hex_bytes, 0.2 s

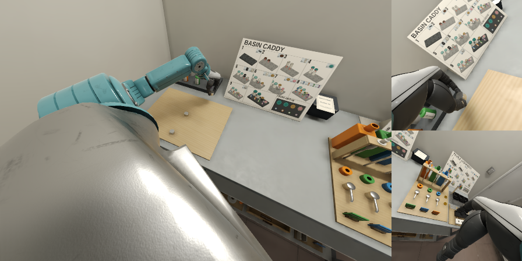R 547 276 -173, 0 100 0, 83 0 56, 96, tips 15 -12 123, 21 106 124, 4 106 125. L 84 447 554, 0 100 0, -71 1 -70, 8, tips 15 -31 125, 15 -64 126, 7 -44 64. Base. Camera 538, 0 82 57, 100 0 0

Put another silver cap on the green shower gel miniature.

80080080080080080000080080080080080080080080080064875E6CA7F97F480DFFF800800800800800800800800800800800800
